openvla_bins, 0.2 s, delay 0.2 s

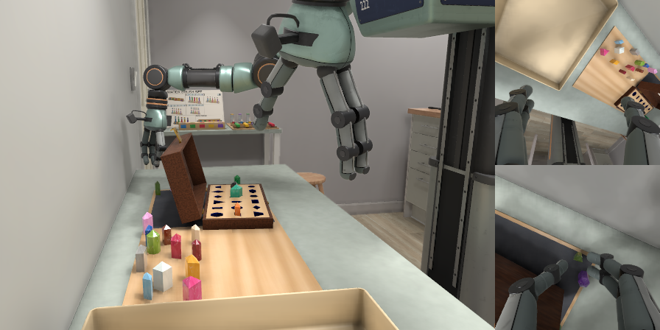R -273 -14 1161, -9 99 12, -59 -15 79, 28, tips 0 -23 146, 12 22 147, -12 22 147. L 64 -30 464, -4 89 46, -64 -38 67, 126, tips 0 75 145, 12 -74 147, -12 -74 147. Base. Camera 348, 0 -98 -21

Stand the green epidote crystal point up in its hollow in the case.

129 133 130 128 128 128 56 128 128 128 128 128 128 128 128 128 128 128 128 128 128 128 255 128 128 128 128 128 128 128 128 128 128 128 128
